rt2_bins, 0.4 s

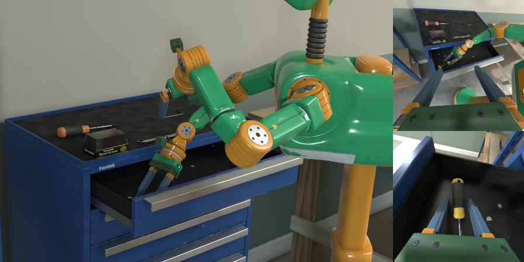R 457 -90 860, 41 58 -71, 81 -59 0, 44. L 357 84 1187, 15 -75 -64, -86 -42 28, 80. Camera 254 1531 1613, 4 -95 -32, -100 -6 5

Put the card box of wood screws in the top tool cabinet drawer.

0 129 128 149 128 128 128 101 128 128 128 128 128 128 0
